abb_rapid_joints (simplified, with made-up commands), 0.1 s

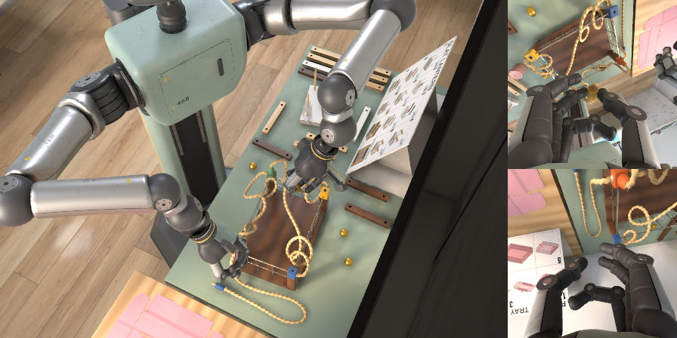R joints 117 51 -111 124 -60 -2 48, 536 -160 239, 37 26 -89, -43 90 9, 15, tips 0 -16 145, 23 19 147, 0 16 146, -23 -21 97. L joints -66 146 83 106 -72 35 -95, 467 56 300, -17 -32 -93, 11 -94 31, 11, tips 0 15 146, 23 -25 146, 0 -13 147, -23 22 97. Torso joints 720. Base. Camera 990 -337 1442, -46 25 -85, 56 83 -6
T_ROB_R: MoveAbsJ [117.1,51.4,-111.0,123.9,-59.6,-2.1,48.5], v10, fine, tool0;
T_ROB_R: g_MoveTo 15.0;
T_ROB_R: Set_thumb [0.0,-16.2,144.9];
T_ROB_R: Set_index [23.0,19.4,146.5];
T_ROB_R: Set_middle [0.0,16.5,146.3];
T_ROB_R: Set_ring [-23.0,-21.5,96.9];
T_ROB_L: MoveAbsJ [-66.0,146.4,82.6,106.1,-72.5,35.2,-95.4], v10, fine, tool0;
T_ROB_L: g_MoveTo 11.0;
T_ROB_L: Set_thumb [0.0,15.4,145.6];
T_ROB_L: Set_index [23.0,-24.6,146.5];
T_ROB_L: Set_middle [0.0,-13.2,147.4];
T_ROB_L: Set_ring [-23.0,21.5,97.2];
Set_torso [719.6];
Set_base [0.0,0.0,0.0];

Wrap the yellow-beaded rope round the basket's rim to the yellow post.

T_ROB_R: MoveAbsJ [117.2,51.4,-110.9,124.1,-59.8,-2.1,48.7], v20, fine, tool0;
T_ROB_R: g_MoveTo 15.3;
T_ROB_R: Set_thumb [0.0,-16.6,144.8];
T_ROB_R: Set_index [23.0,19.7,146.6];
T_ROB_R: Set_middle [0.0,16.5,146.2];
T_ROB_R: Set_ring [-23.0,-21.5,97.6];
T_ROB_L: MoveAbsJ [-66.0,146.2,82.6,106.4,-72.4,35.2,-95.3], v20, fine, tool0;
T_ROB_L: g_MoveTo 0.0;
T_ROB_L: Set_thumb [0.0,8.5,143.4];
T_ROB_L: Set_index [23.0,-24.2,146.4];
T_ROB_L: Set_middle [0.0,-4.9,144.6];
T_ROB_L: Set_ring [-23.0,21.6,98.3];
Set_base [0.1,-0.1,0.0];
